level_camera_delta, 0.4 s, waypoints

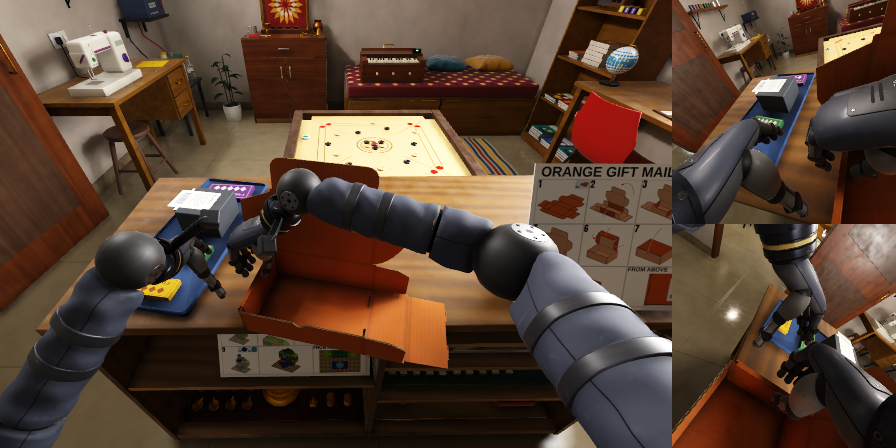R -161 465 408, 0 100 0, -98 0 21, 22, tips 15 29 125, 21 67 126, 4 65 126, -13 66 121, -27 67 109. L -242 454 399, 28 94 20, 52 3 -86, 96, tips 15 12 123, 21 -106 124, 4 -106 125, -13 -107 122, -28 -104 102. Base. Head 0 40. Camera 555, 0 64 77, 100 0 0

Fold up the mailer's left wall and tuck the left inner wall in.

R497494500500500500485t500507500i500491500m500491500r500492500l500492500 L500500500t500500500i500500500m500500500l500500500 B500500500
